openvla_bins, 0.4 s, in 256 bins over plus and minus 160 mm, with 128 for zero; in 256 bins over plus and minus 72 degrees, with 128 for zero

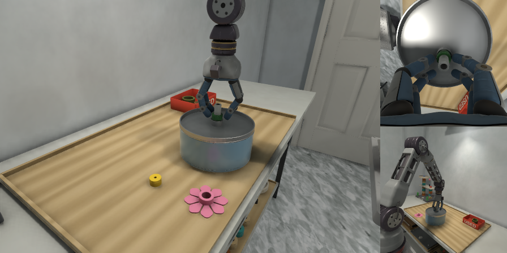R 78 -42 614, -1 90 44, -95 -14 27, 33, tips 18 -24 146, 18 25 146, -18 24 146, -18 -24 146. Base. Camera 362, 1 -90 -44

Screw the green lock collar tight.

116 128 126 128 51 90 67 128 128 128 128 128 128 128 128 128 128 128 128 128 128 128
